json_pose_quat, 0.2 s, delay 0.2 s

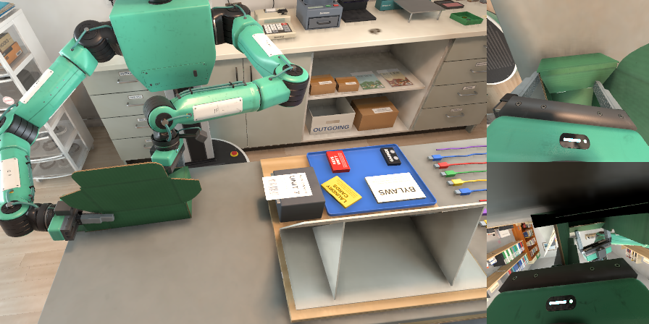R 680 -201 56, 5 98 -19, -100 5 -2, 3. L 605 -29 61, 15 -5 -99, 94 -30 16, 109. Base. Camera 1164 92 659, -70 9 -71, 18 98 -5
{"right": {"position": [0.680, -0.201, 0.056], "rotation": [0.467, -0.537, 0.554, 0.432], "gripper": 0.003}, "left": {"position": [0.605, -0.029, 0.061], "rotation": [0.066, 0.804, 0.589, 0.048], "gripper": 0.109}, "base": [0.000, 0.000, 0.000]}

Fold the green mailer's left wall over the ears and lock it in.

{"right": {"position": [0.680, -0.200, 0.055], "rotation": [0.461, -0.542, 0.556, 0.430], "gripper": 0.000}, "left": {"position": [0.589, -0.011, 0.045], "rotation": [0.094, 0.865, 0.485, 0.085], "gripper": 0.105}}
